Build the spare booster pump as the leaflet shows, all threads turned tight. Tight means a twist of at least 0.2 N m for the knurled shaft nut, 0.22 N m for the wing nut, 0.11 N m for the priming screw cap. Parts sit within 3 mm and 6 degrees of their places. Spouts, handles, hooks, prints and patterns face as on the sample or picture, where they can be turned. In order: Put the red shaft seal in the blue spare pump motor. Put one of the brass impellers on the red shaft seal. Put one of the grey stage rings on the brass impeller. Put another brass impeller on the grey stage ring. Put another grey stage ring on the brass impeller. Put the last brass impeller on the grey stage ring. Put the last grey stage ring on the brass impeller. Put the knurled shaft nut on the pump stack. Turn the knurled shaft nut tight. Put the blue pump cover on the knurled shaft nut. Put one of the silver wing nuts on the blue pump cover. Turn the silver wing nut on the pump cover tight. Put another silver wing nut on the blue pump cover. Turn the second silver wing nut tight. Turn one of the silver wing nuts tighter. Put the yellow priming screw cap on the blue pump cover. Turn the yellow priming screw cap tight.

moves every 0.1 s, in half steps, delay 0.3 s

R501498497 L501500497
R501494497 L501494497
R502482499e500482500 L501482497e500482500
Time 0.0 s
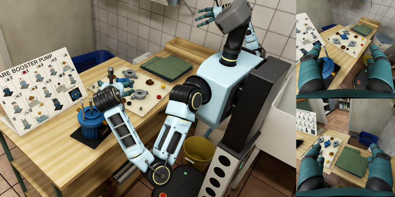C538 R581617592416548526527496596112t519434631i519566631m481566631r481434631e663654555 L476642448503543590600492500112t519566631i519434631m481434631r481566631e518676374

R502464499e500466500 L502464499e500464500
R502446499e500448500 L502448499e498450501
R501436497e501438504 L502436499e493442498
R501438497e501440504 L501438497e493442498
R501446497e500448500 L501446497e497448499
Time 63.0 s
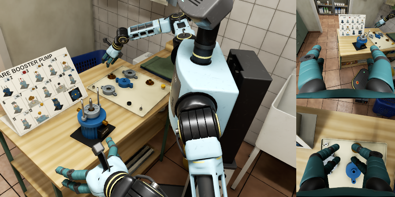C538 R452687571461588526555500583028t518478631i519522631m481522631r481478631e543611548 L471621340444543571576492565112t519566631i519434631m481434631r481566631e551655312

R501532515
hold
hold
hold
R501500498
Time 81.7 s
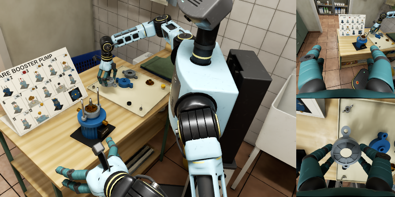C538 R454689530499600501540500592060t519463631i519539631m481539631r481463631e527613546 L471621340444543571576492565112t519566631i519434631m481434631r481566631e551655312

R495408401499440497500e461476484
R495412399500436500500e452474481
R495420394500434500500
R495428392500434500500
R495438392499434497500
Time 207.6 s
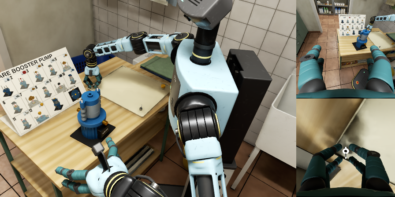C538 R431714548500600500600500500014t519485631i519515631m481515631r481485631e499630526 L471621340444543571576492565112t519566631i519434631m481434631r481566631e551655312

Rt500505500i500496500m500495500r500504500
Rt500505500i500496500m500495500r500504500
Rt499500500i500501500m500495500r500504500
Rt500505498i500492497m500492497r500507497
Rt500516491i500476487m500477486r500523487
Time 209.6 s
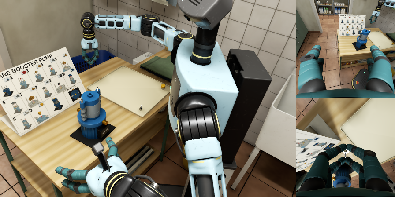C538 R433662535499600501593500536000t519495630i519508630m481504630r481493630e510610539 L471621340444543571576492565112t519566631i519434631m481434631r481566631e551655312

R516454395498418499500
R516466395499418497500
R516476395499418497500
R514482395498416499500
R516488395498418499500
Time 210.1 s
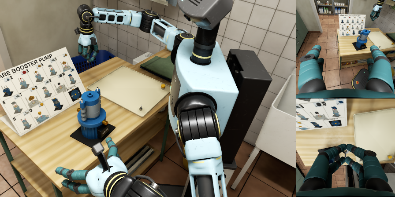C538 R436649512499600501556500583000t519495630i519508630m481504630r481493630e507607537 L471621340444543571576492565112t519566631i519434631m481434631r481566631e551655312

R515492397500418500500
R517498398500418500500e464496470
R515502397498418499500e464492468
R515506397498420499500e460496463
R516508400499420497500t499523485i500462470m500466472
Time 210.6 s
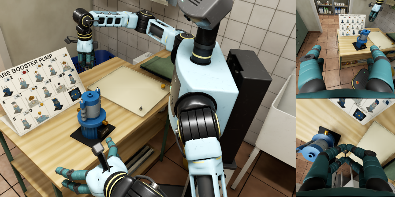C538 R438647489499600501495499600000t519495630i519508630m481504630r481493630e500606532 L471621340444543571576492565112t519566631i519434631m481434631r481566631e551655312

R516508400500420500500
R516510400498420499500
R515510403498422499500
R514510412498428499500
R511506434500446500500
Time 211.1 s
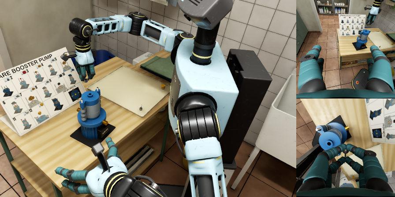C538 R442649464500600501433499574000t519495630i519508630m481504630r481493630e491606523 L471621340444543571576492565112t519566631i519434631m481434631r481566631e551655312

R509504456500466500500
R505500479498484499500t499521487i500465473m500468476r500533476
Rt499516491i500471481m500475484r500526483
hold
R503500503499500502500m500475483
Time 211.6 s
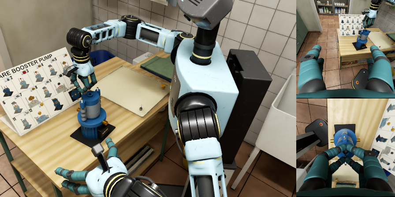C538 R443650452500600501413500549000t519495630i519508630m481505630r481493630e485606515 L471621340444543571576492565112t519566631i519434631m481434631r481566631e551655312

hold
hold
hold
hold
R501498503
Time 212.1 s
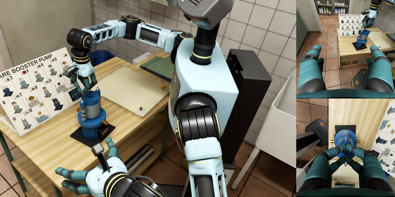C538 R443650452499600500413499549000t519495630i519508630m481505630r481493630e485606515 L471621340444543571576492565112t519566631i519434631m481434631r481566631e551655312

R501498504
hold
R503500503
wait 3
R495506490
R490512480
R488518475
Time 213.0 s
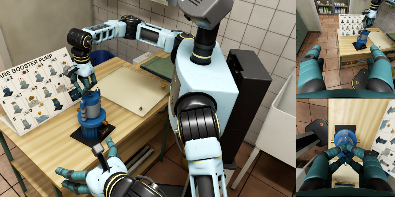C538 R443650452499600500413499549000t519495630i519508630m481505630r481493630e486607515 L471621340444543571576492565112t519566631i519434631m481434631r481566631e551655312

R489518477
R495518485
R500516494
R502514501
R501512503
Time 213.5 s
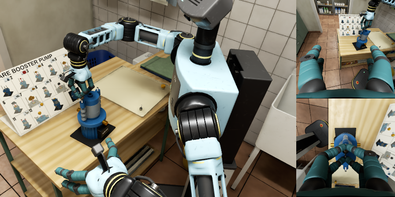C538 R441654447500600501413499549000t519495630i519508630m481505630r481493630e483608510 L471621340444543571576492565112t519566631i519434631m481434631r481566631e551655312

R501512503
R501512503
R503508503
R503504503
Rt499519489i500468476m500471479r500530479
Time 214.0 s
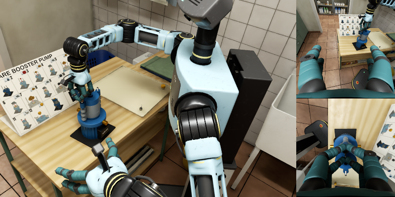C538 R440657447500600500413499549000t519495630i519508630m481505630r481493630e483609510 L471621340444543571576492565112t519566631i519434631m481434631r481566631e551655312

Rt499521488i500465473m500468476r500533476
Rt499523485i500462469m500465472r500535472
R504504501500508500500
R504504501500546500500
R504502501500590500500
R504502501498620499500
R504502499498632499500
R504502499498636499500e498494499
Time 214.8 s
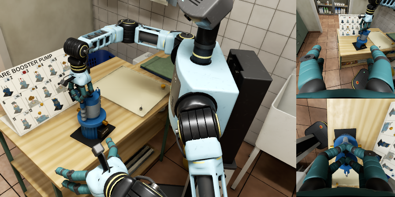C538 R441657447499600501421499562000t519495630i519508630m481505630r481494629e483609510 L471621340444543571576492565112t519566631i519434631m481434631r481566631e551655312

R504502499500638500500
R502502501500638500500
R502502501500638500500
R502502501500636500500
R502502501500636500500
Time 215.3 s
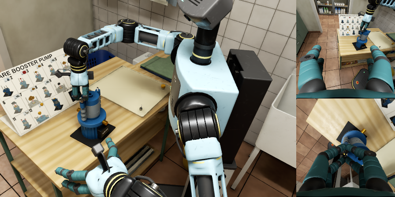C538 R441657446500600500510500600000t519495630i519508630m481504630r481494629e483609510 L471621340444543571576492565112t519566631i519434631m481434631r481566631e551655312

R502502501500638500500
R499502504500638500500r500532476
R499502504500636500500
R501502504500636500500
R501502504500636500500
